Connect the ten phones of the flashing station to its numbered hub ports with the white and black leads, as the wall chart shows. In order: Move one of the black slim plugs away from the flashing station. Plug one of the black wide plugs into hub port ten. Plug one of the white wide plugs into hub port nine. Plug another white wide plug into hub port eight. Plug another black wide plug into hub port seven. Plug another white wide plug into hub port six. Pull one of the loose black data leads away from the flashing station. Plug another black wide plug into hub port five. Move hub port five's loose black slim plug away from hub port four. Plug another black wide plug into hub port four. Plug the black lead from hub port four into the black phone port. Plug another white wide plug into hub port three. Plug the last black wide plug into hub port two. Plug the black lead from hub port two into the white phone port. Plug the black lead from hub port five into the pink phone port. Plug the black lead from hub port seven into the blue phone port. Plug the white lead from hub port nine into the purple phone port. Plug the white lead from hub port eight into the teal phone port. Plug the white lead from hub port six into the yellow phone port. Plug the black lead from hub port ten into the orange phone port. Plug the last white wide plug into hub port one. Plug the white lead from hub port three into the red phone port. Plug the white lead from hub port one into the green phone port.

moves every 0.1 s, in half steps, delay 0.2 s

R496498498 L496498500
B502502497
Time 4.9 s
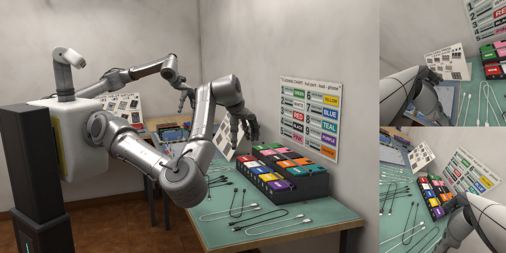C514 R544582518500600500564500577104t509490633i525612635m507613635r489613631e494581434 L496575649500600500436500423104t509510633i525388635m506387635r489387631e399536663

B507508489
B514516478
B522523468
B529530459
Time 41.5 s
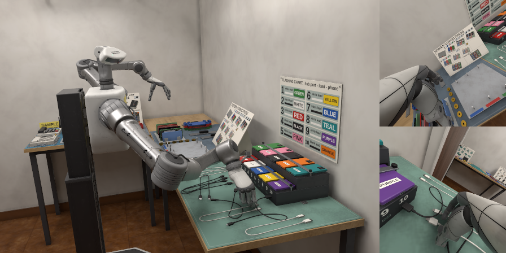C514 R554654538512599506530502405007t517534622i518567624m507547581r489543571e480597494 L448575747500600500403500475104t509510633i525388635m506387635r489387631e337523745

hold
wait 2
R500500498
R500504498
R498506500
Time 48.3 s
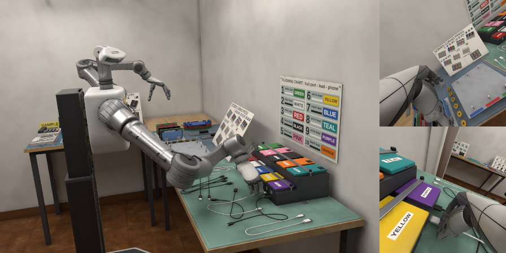C514 R567653555524597510518506402000t518543622i519558623m507549568r489546560e491605510 L448575747500600500403500475104t509510633i525388635m506387635r489387631e337523745

hold
R504496501
R500498500m499500502r500500502e503492497
R496498499e501492496
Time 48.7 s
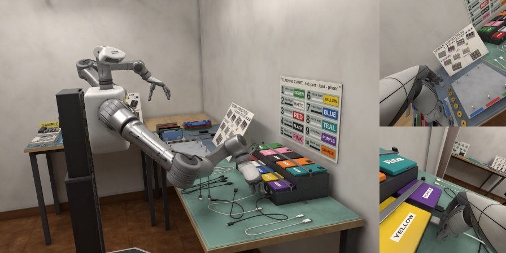C514 R568653556524597510518506402000t518543622i519559623m507548570r489545562e492605511 L448575747500600500403500475104t509510633i525388635m506387635r489387631e337523745

R493496497
Rt501506498i501494497
R496498499t500505499i500495498
hold
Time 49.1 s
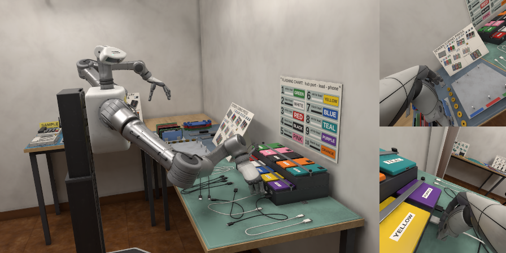C514 R568653556525596510519506402000t519544622i520559624m507548572r489545564e492603510 L448575747500600500403500475104t509510633i525388635m506387635r489387631e337522745

Ri501495498
hold
Ri501494498
hold
Rt500502498i500497498m500500502r500499502
Rt499495499i499504499m500499506r500498505
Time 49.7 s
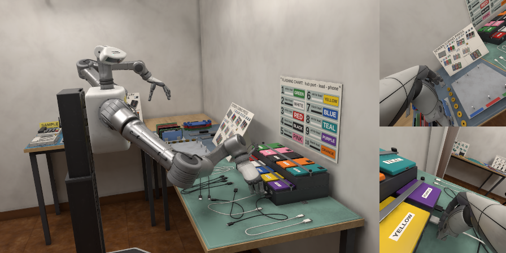C514 R567653556524596510518506402000t519544623i520559624m506548572r489545564e492603510 L448575747500600500403500475104t509510633i525388635m506387635r489387631e337523745

Rt499491499i499507499m500501505r500498507
Rt498491500i499508500m500501504
Ri499505500m500500502
Rm500500502
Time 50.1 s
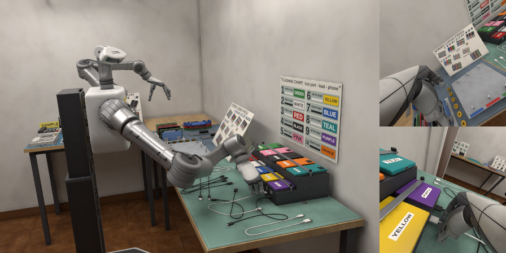C514 R567653556524596510518506402002t518538622i519564623m507548577r489543570e491604510 L448575747500600500403500475104t509510633i525388635m506387635r489387631e337523745

Rm500500502
Rm500500502
R498490499
R495478497i500499500
R490454494
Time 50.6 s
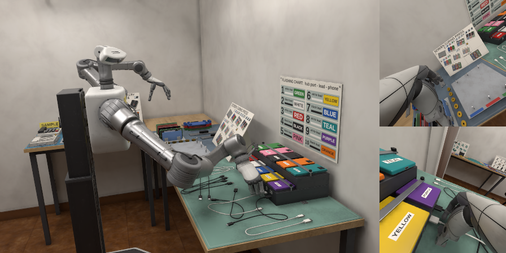C514 R567653556524596510518506402008t517534622i518568623m507548579r489543571e491604510 L448575747500600500403500475104t509510633i525388635m506387635r489387631e337523745

R490436484500500502500
R510440446499500504500
R534458408497500507500e493448461
R550480383496500509500t500501500e491448463
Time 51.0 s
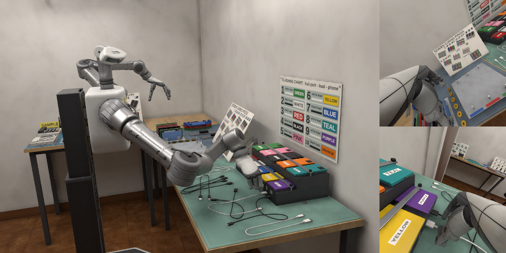C514 R566644554524596510519506402007t517534622i518567624m507547580r489543571e491600507 L448575747500600500403500475104t509510633i525388635m506387635r489387631e337522745

R556492374496500509500e492462473
R560496371496502507500e498468484
R559502375495502505500e504472493
R554516391497500505500
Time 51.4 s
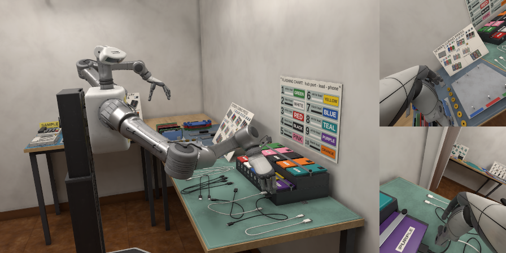C514 R576639531518598508518505402007t517534622i518567624m507547580r489543571e490590500 L448575747500600500403500475104t509510633i525388635m506387635r489387631e337523745

R546528409497500503500
R533532439
R519526469
R507514488
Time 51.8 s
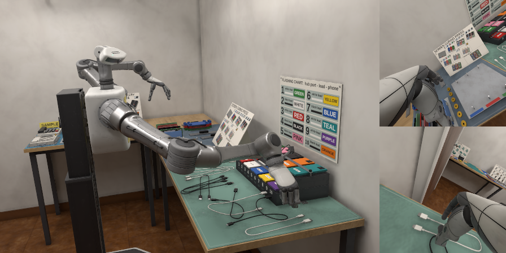C514 R587643507512599506517504402006t517535622i518567624m507547580r489543571e492587501 L448575747500600500403500475104t509510633i525388635m506387635r489387631e337523745

R500504498
hold
hold
hold
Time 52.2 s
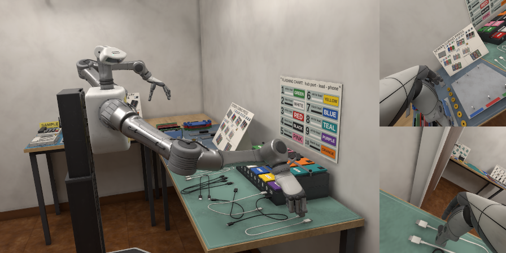C514 R590646503513599506517503402006t517535622i518567624m507547580r489543571e493589502 L448575747500600500403500475104t509510633i525388635m506387635r489387631e337523745

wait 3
R498498500
hold
hold
R509510504506496501500
R520524508511492502500
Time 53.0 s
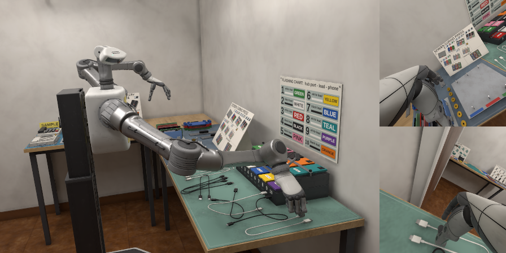C514 R590647503513599505517503402006t517535622i518567624m507547580r489543571e492589502 L448575747500600500403500475104t509510633i525388635m506387635r489387631e337523745

R525540509513490503500
R520548508511490502500
R511538504506494501500
R502522500
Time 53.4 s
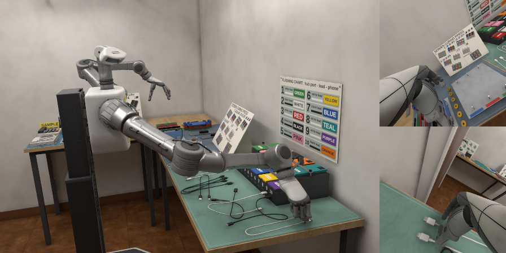C514 R595653505510599513523511403006t517535622i518567624m507547580r489543571e495591506 L448575747500600500403500475104t509510633i525388635m506387635r489387631e337523745

R498508500
hold
hold
hold
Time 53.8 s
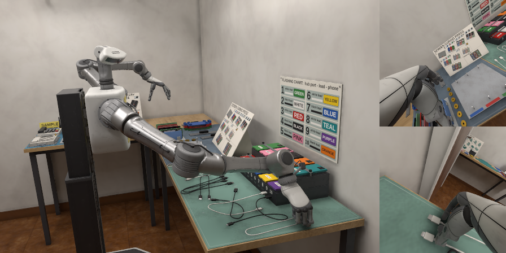C514 R596657505510598515524512404006t517535622i518567623m507547580r489543571e496593508 L448575747500600500403500475104t509510633i525388635m506387635r489387631e337523745

Rt500503500i500498501
Rt500504500i500496501
Rt501504501
Rt501504500i501496500
Rt501505500i501496500
Rt501505500i500496501
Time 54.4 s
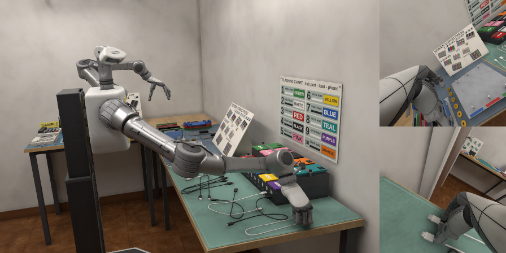C514 R596657505510598515524512404001t518538622i519563623m507547580r489543571e496593508 L448575747500600500403500475104t509510633i525388635m506387635r489387631e337523745

Rt501505500i500496501
Rt500501500i499501501
Rt500504498i500497498r500500499
Rt501507497i501495497m500500497r500501497
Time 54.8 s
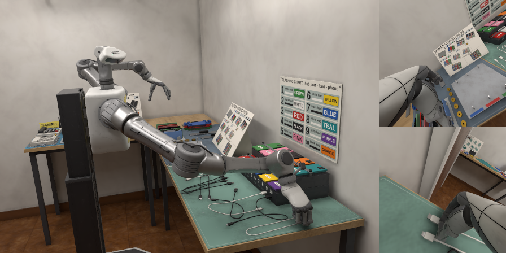C514 R596657505510598515524512404000t518542623i519559624m507547580r489543571e496593508 L448575747500600500403500475104t509510633i525388635m506387635r489387631e337523745

Rr500500497
Rt501506498m500500496r500500497
Rm500500497r500500497
Rm500500497
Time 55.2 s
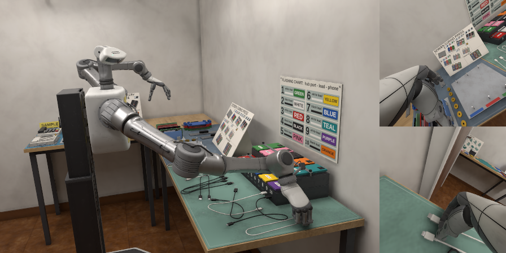C514 R596658505510598515524512404000t519544622i520559623m507548578r489544569e496594508 L448575747500600500403500475104t509510633i525388635m506387635r489387631e337523745

R498496499m500500497r500501498
R498486499
R498472500
R498458500
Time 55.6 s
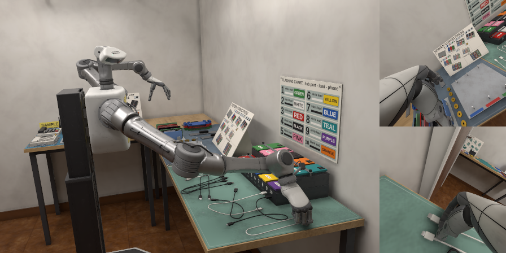C514 R596657505510598515524512404000t519544622i520559623m507548574r489544566e496593508 L448575747500600500403500475104t509510633i525388635m506387635r489387631e337523745

R495442503t501506498i501494498m500500498r500501498e499470486
R492424508t501507497i501493497m500500497e500460482
R476426528t501508497i501492497r500501497
R450448559500502500500t501508497m500501497r500501497
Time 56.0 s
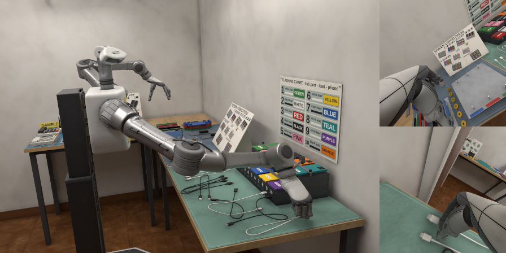C514 R595649506510598515524512404000t519544622i520558623m507548573r489545565e495589506 L448575747500600500403500475104t509510633i525388635m506387635r489387631e337523745

R429472583500504502500
R423484592500504502500
R422492595500504502500e490510494
R420494597e496512501
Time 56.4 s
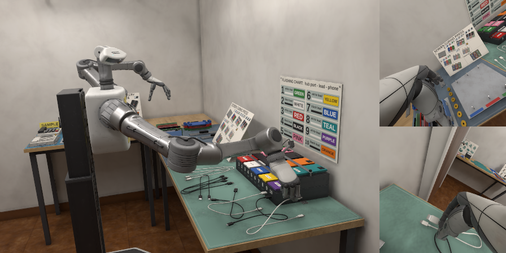C514 R588638514511598515523512403000t519544623i519558624m507548569r489546561e491586500 L448575747500600500403500475104t509510633i525388635m506387635r489387631e337523745

R422492597500502502500e504510507
R422492597500504502500e514484509
R422494597501504504500e525458510
R424494596501504504500e534458521
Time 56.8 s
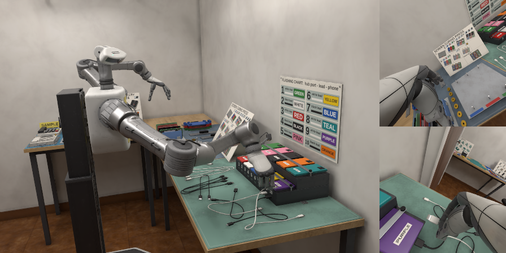C514 R569636537513598514521511403000t519544623i519558624m507549568r489546561e489588499 L448575747500600500403500475104t509510633i525388635m506387635r489387631e337523745

R444512583e534482531
R478538563t501509496m500500499e530512538
R508558541e524532542
R526562523e516534533
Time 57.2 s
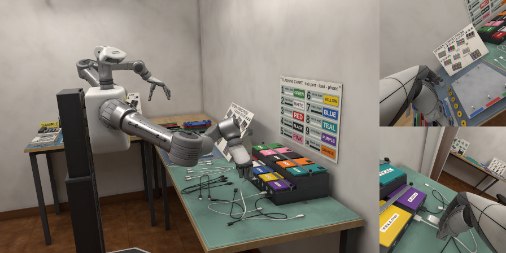C514 R555636557513598513518510402000t519544623i519557624m507549568r489546561e495581502 L448575747500600500403500475104t509510633i525388635m506387635r489387631e337523745

R529552510
R524540505
R515524503
hold
